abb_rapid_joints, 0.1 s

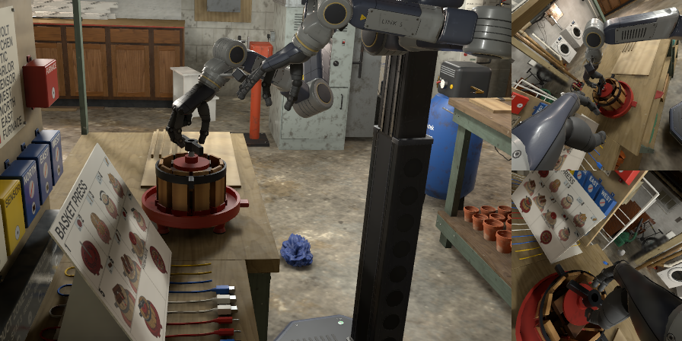R joints -62 50 40 76 -34 -77 3, 534 114 216, -1 0 -100, 96 27 -1, 40, tips 15 19 124, 23 75 126, 6 74 125, -10 40 63, -21 39 58. L joints 97 97 -79 114 119 -65 -31, 369 304 350, -1 0 -100, -70 72 1, 66, tips 15 -31 124, 21 -81 125, 4 -145 110, -15 -129 111, -32 -113 97. Torso joints 730. Base. Camera 752 1437 621, -26 -90 -34, -96 27 4
T_ROB_R: MoveAbsJ [-62.1,50.0,40.2,75.9,-34.5,-77.5,3.1], vmax, fine, tool0;
T_ROB_R: g_MoveTo 40.3;
T_ROB_R: Set_thumb [14.9,19.3,124.4];
T_ROB_R: Set_index [23.2,74.7,125.7];
T_ROB_R: Set_middle [5.8,74.4,125.2];
T_ROB_R: Set_ring [-9.8,40.3,62.6];
T_ROB_R: Set_little [-21.2,38.8,58.1];
T_ROB_L: MoveAbsJ [97.4,97.1,-78.7,113.8,119.4,-65.3,-30.9], vmax, fine, tool0;
T_ROB_L: g_MoveTo 66.4;
T_ROB_L: Set_thumb [14.6,-31.4,124.3];
T_ROB_L: Set_index [21.1,-80.5,125.0];
T_ROB_L: Set_middle [4.2,-145.0,109.6];
T_ROB_L: Set_ring [-15.1,-128.6,111.4];
T_ROB_L: Set_little [-31.8,-112.6,96.5];
Set_torso [730.2];
Set_base [0.0,0.0,0.0];

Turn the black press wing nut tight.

T_ROB_R: MoveAbsJ [-63.2,49.7,39.6,78.0,-34.8,-77.9,3.6], vmax, fine, tool0;
T_ROB_R: g_MoveTo 40.2;
T_ROB_R: Set_thumb [15.0,19.4,124.5];
T_ROB_R: Set_index [23.2,74.9,125.6];
T_ROB_R: Set_middle [5.8,74.5,125.1];
T_ROB_R: Set_ring [-9.8,40.3,63.8];
T_ROB_R: Set_little [-20.7,38.7,59.4];
T_ROB_L: MoveAbsJ [97.5,97.1,-78.6,113.8,119.4,-65.3,-30.9], vmax, fine, tool0;
T_ROB_L: g_MoveTo 66.0;
T_ROB_L: Set_thumb [14.2,-31.6,124.6];
T_ROB_L: Set_index [21.1,-80.1,125.5];
T_ROB_L: Set_middle [4.3,-145.1,109.5];
T_ROB_L: Set_little [-31.7,-112.7,96.6];
